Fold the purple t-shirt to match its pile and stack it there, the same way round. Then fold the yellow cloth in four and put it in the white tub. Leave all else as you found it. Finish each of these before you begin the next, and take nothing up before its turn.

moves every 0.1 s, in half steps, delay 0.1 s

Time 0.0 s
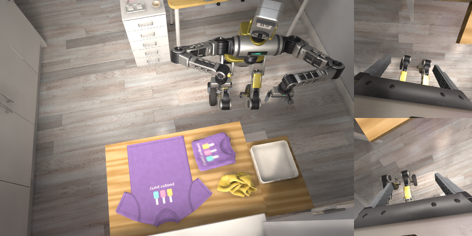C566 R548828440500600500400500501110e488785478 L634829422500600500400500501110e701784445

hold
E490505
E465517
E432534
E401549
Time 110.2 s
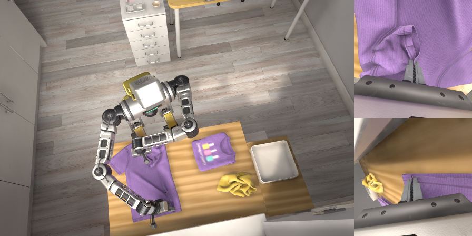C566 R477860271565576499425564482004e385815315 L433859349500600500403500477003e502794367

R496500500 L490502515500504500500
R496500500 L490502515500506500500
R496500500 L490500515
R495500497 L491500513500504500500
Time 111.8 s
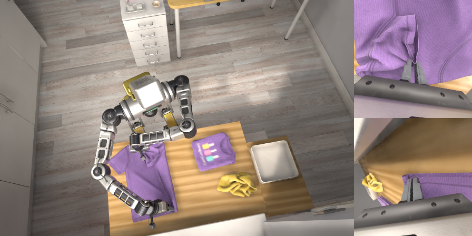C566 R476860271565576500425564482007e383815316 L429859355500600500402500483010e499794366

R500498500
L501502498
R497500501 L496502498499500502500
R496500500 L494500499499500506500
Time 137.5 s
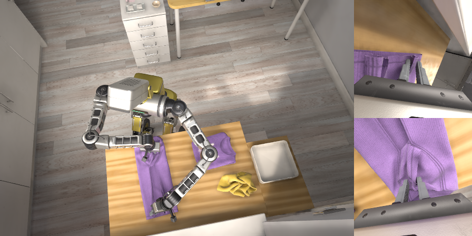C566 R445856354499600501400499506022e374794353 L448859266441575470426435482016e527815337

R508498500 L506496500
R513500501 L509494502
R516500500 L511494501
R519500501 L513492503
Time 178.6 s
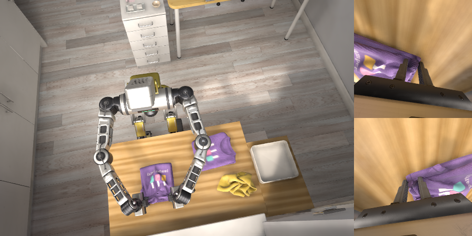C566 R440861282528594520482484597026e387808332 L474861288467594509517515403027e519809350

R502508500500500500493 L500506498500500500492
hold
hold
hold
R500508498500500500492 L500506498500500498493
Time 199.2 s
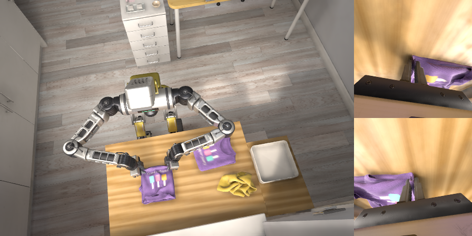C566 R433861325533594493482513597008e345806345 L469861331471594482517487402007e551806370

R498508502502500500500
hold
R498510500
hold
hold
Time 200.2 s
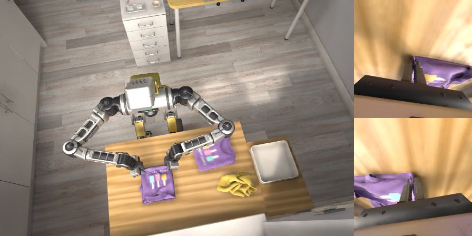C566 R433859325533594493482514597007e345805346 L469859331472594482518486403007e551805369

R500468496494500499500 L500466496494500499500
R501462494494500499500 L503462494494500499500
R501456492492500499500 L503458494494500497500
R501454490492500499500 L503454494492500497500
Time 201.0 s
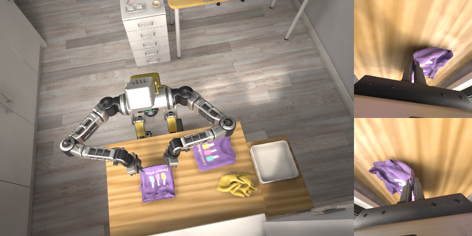C566 R433841322534593483482524595007e345797346 L470841328474593472518476405007e551797370

R502450484490496497500 L501448488488494497500
R506448483488492497500e502476504 L504448486488494497500e496466502
R506446481488492497500 L504448484488494497500
R507446479488494497500 L506448487488492497500
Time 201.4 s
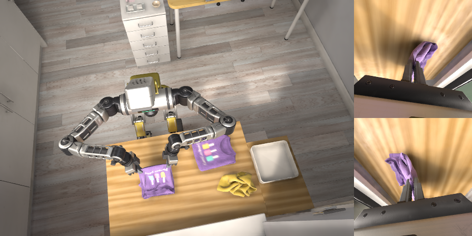C566 R434828318537590477478533592007e345793347 L471828325478590463521467408007e550790370

R507448479488494497500 L504446486488492499500
R509448477488492497500 L504448486488494499500
R509450477488492499500 L506450487488494497500
R509454477488494499500 L505454491488492497500
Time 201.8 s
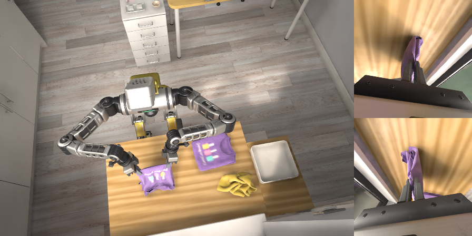C566 R436817313540587471474541588007e347789346 L472817322482587454525459412007e548785371

R508458479488492497500 L505458493490492497500
R510462479490488497500 L504460496490488497500
R512466479492484497500 L504464498492484497500
R512466481495482495500 L504466500494482497500
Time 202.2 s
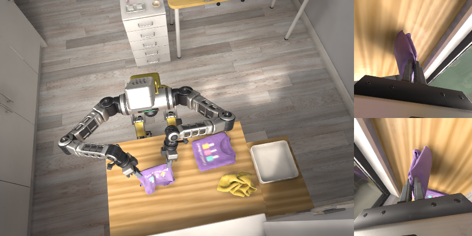C566 R438809309544584469469547583007e349787345 L473809322488584448531453417007e546780371

R514466482495482495500 L504468500494480497500
R516470482496480498500 L506470503494480497500
R518472482494480497500 L508470503495480495500
R520474482494480497500 L508472503496480496500
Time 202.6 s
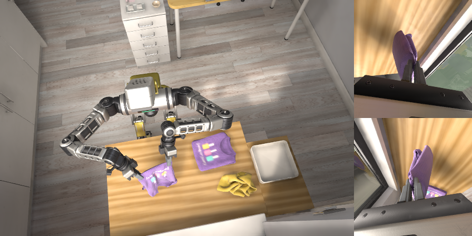C566 R442801304551582474457551575007e353786343 L474801322499582443542448425007e543774371

R520474482494482497500 L506474503496482498500
R520478484496484498500 L508478503494484497500e487474507
R518482488496484498500 L507480505494484497500
R518484488496486498500 L505484505496486498500
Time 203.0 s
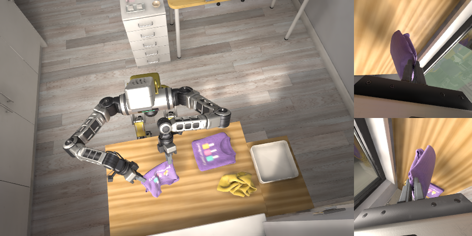C566 R446796301556580478449554567007e358786341 L476796323508580441550445433007e540769371

R515486490496488498500 L504488504498488498500
R513490491496490498500 L504490502498490500500
R511492493498492498500 L504492502496490500500
R509494493498494498500 L504494502498492498500
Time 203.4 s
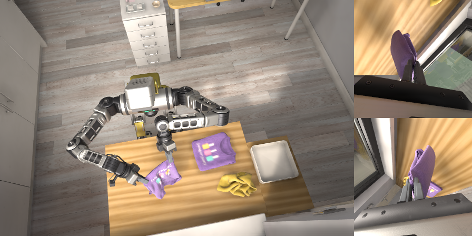C566 R449794299558579481445556562007e362785340 L477794323513579440555444438007e538766372

R507496495498494500500 L502496504e495486507
L500498502498498500500e499488510
hold
hold
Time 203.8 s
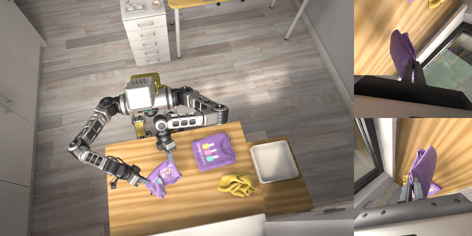C566 R450793298559579482443556560007e363785339 L477793324516578440556443440007e537764373

hold
hold
hold
hold
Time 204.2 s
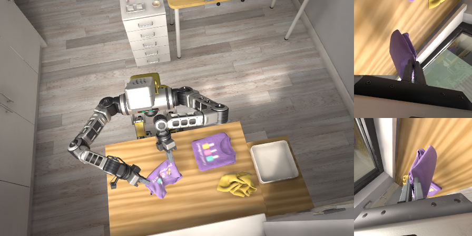C566 R450793298559579482443556560007e363785339 L477793324516578440556443440007e537764373

hold
hold
B500500502
B500500510
B500500520
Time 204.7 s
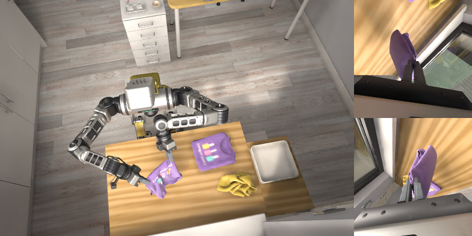C566 R453793298560579483442556559007e364785338 L479793325517578440557443441007e538764374

R502500500 L502500500 B500500531
R502500500 B500500541
B500500550
R502500500 L502500500500498500500 B500500557
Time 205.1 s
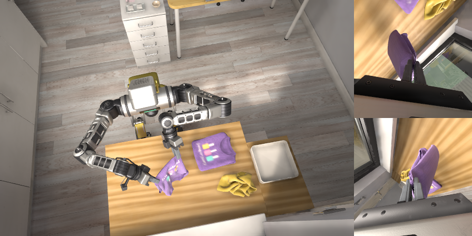C566 R470793301561579491435556551007e375785330 L492793331525578443564443449007e544765386

B500500564
R502500501 B500500570
L501498503 B500500574
B500500577
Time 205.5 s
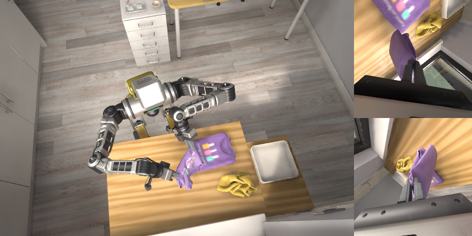C566 R493793309562579503426556538007e397785318 L510793342535578449573443463006e550764408

B500500579
L500500500 B500500579
B500500577
B500500573
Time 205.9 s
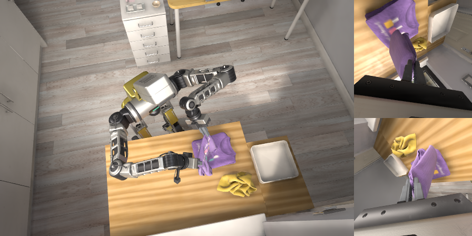C566 R522793327559579519419556517007e424785311 L530793364548578460580443483006e551764435

B500500569
B500500564
B500500557
L499500498 B500500548
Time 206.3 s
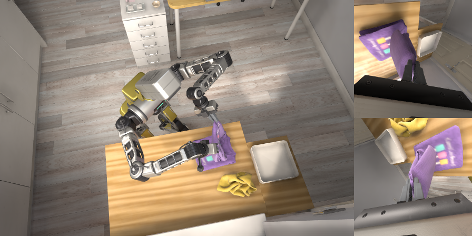C566 R539793344554579530417556501007e447785310 L540793381554578470582443499006e547765456

B500500539
R499498498 B500500529
B500500519
R499500498 L499500498 B500500509
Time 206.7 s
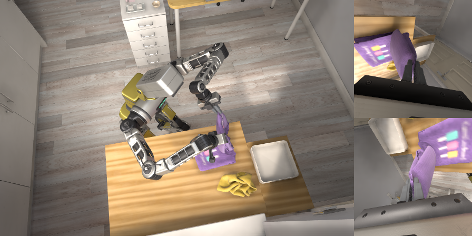C566 R545793352552579534417556495007e458785311 L543793389556578474582443505006e544764466

R498500497
hold
hold
hold
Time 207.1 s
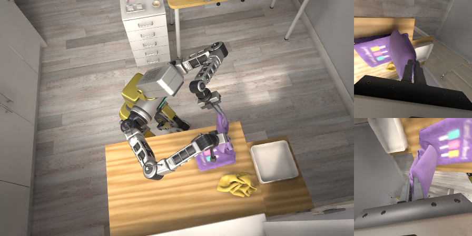C566 R545793352552579534418556495007e458785311 L543793389557578474582443505006e544764466

hold
hold
hold
hold
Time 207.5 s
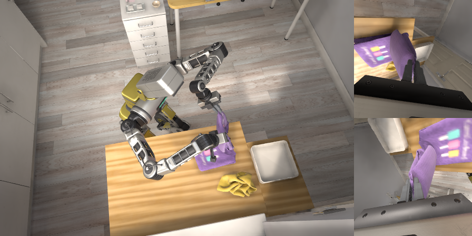C566 R545793352552579534418556495007e458785311 L543793389557578474582443505006e544764466

hold
hold
hold
hold
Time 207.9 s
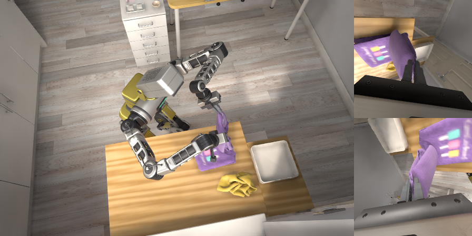C566 R545793352552579534418556495007e458785311 L543793389557578474582443505006e544764466

hold
hold
hold
hold
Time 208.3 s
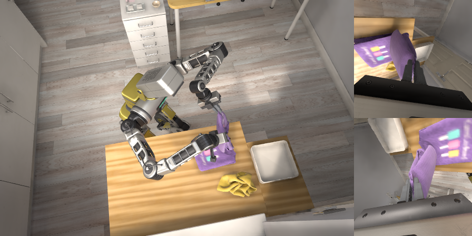C566 R545793352552579534418556495007e458785311 L543793389557578474582443505006e544764466

hold
hold
hold
hold
R503500498 L503500498
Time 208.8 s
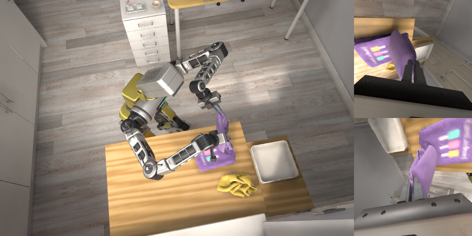C566 R545793352552579534418556495007e458785311 L543793389557578474582443505006e544764466

R508500497 L508500497
R514500496501498497500 L509500496499498498500
R517500496501496497500 L511500495501496497500
R518500495501496497500 L513500494501496497500
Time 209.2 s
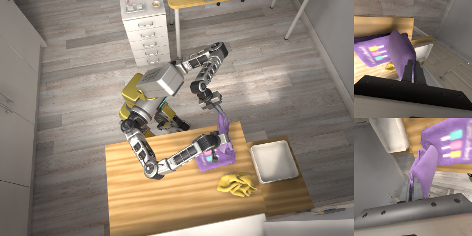C566 R549793351552578535418557494007e460786312 L545793388558578475581442506006e544765466

R523500495501496497500 L517500494501496497500
R526500493499496496500 L520500494499496496500
R526502493499496496500 L521502491499496496500
R529502493499496496500 L522502490499496496500
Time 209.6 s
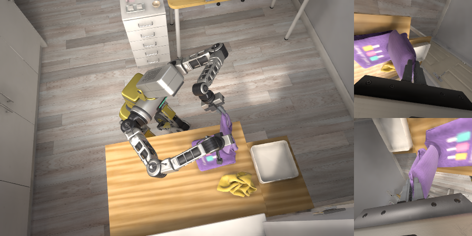C566 R554794349553576537420560491007e463786314 L549793386561576477579440509006e544765464

R532500491501496494500 L524500489499496496500
R534500490501494494500 L525500491499496496500
R532502491501494494500 L525502491499494496500
R531502492500494493500 L523502492501494494500
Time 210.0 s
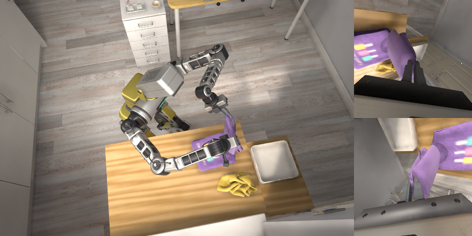C566 R561794348554574540423563489007e468787317 L555794384564574479577437511006e544766463

R531502492500494493500 L521502491501494494500
R528502491499494496500 L521502491498494494500
R524504494499494496500 L519504492498494494500
R523504495500494493500 L517504494501494494500
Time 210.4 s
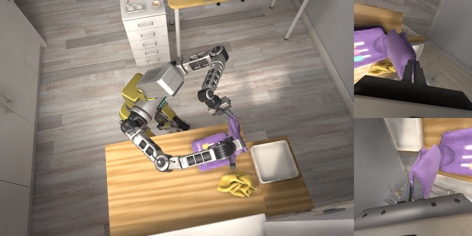C566 R567794346555572542426565486007e472788321 L559794383567572482574434514006e544766460

R522504493500494493500 L514504493501494494500
R518502495501494494500 L513504494499494496500
R517502496501496494500 L512504497499494496500
R515506497499496496500 L511504498499496496500
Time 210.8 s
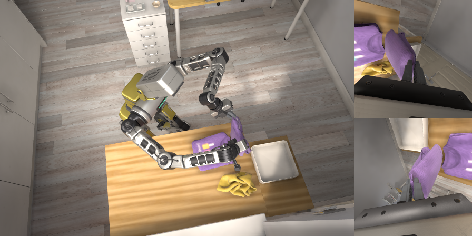C566 R571795345556569545429569483007e475788323 L562795381570570486571432517006e544766458

R513508498501496497500 L508506497499496496500
R511512498501496497500 L508512497
R511516498 L508518497500498500500
R509522499500498500500 L506522498500498500500
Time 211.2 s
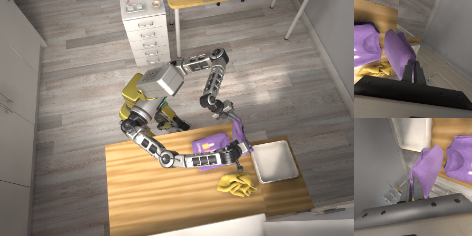C566 R574798345556568547431570482007e477790325 L564798381572568487570431518006e545767457

R510524501 L504524499
R509526499500498500500 L504526499500498500500
R506528498 L504526499500496500500
R503526498500498500500 L503526498
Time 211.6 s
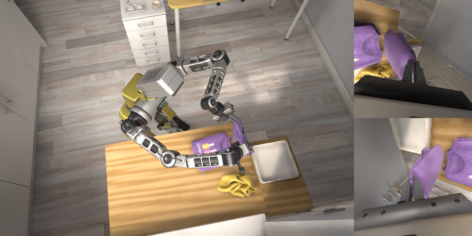C566 R575804345555568548431570481007e478793326 L565804381572568488569431520006e546770456

R502522499 L501524497500498500500
R499518498500498500500 L499518498
R492516495 L493514497
R484514494 L484514494
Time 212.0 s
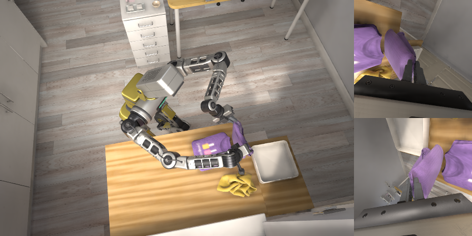C566 R575808344555568548431569480007e477795324 L565808380572569489569431520006e547771455

R477512491498500501500 L476514492
R470512491 L471512492498500501500
R467512493 L467510493
R466512491 L465510490
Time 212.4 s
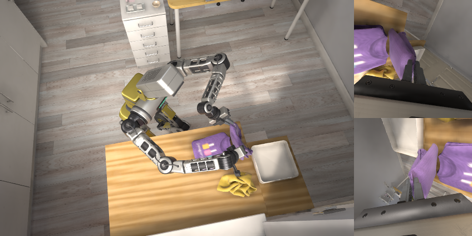C566 R568811342554569548431569480007e472798318 L558811378572569488570431520006e546772452

R465512490 L465512490
R465512490499498503500 L466514491501500502500e489490479
R467512493 L467514493e485482481
R472514494 L471512492e485482484
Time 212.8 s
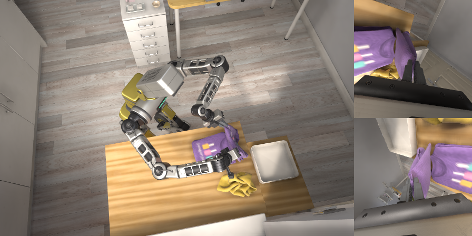C566 R561814340553570548430568479007e465801312 L550814376571569489570431520006e544769447

R477514494 L477514494e486486485
R480514494 L481514493
R482514495 L482514495
R485514495 L483514496
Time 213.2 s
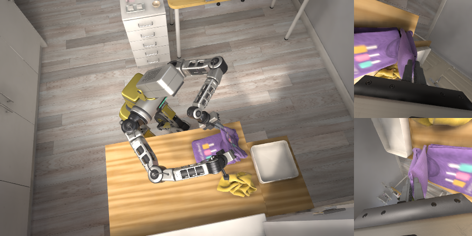C566 R557817339553570548430568479007e460804309 L546817375571569488570432520006e542768444

R485512495 L486512497
R486510497 L488510496
R488510496 L488510496
R491508497 L489508498
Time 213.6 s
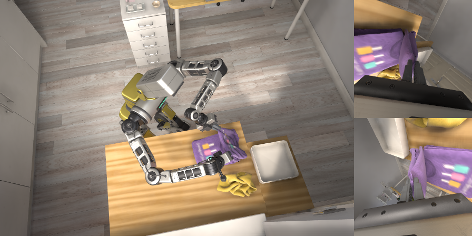C566 R554819338553570548430568479007e457806307 L543819374571569489570432520006e541769441

R492506495 L492506498
R493506497 L494506499
R494506499 L496506498
hold
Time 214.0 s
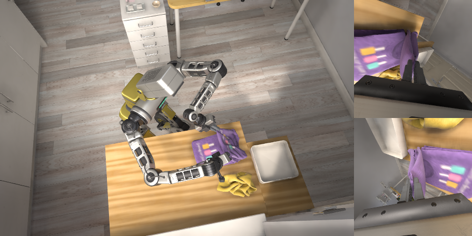C566 R552821337553570548430568479007e455807306 L542821373571569489570432520006e541769440

hold
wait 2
R497502499 L496502501
R492504498 L492504498
R488506496 L488506496
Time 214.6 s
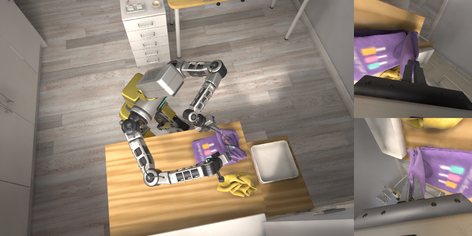C566 R552821337553570548430568479007e455807306 L541821373571569488570432520006e540769439

R485508495 L485508495
R482510495 L481510496498498501500e490496485
R478512495 L477512494e485488484
R476514492 L476514492e479484483
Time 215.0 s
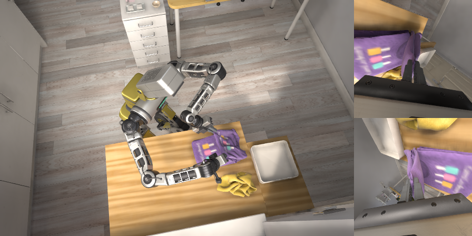C566 R548823336553570548430568479007e450808304 L537823372571570489570432521006e538768436

R474516493 L474516493e481490479
R474518493500500500500 L474516493e486500478
R476518492 L474518493
R476518492 L477520494
